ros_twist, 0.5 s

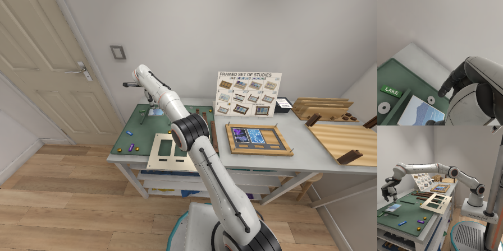R 722 520 83, 0 0 -100, 99 15 0, 34, tips 21 28 177, 21 105 178, 9 61 106, -14 58 94, -30 56 84. Base. Camera 22 170 609, 70 10 -71, 15 -99 0

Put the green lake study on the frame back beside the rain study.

twist: {linear: {x: -0.008, y: -0.008, z: -0.065}, angular: {x: -0.01, y: 0.00, z: 0.04}}
gripper: {position: 0.037}
thumb: {thumb_x: 0.000, thumb_y: -0.004, thumb_z: 0.000}
index: {index_x: 0.000, index_y: 0.006, index_z: 0.000}
middle: {middle_x: 0.000, middle_y: 0.000, middle_z: 0.000}
ring: {ring_x: 0.000, ring_y: 0.000, ring_z: 0.000}
little: {little_x: 0.000, little_y: 0.000, little_z: 0.000}
cmd_vel: {linear: {x: 0.000, y: 0.000}, angular: {z: 0.000}}
